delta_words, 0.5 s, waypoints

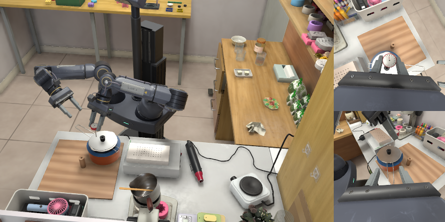R -420 961 1111, 70 55 -46, -55 0 -83, 55. L -298 947 996, -29 86 -42, -82 0 57, 36. Base. Camera 1165, 2 65 76, 100 -3 0

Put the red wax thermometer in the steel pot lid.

R right 0 tipaway 0 L right 20 down 4 away 22 tipright 1 close 4 B500500500
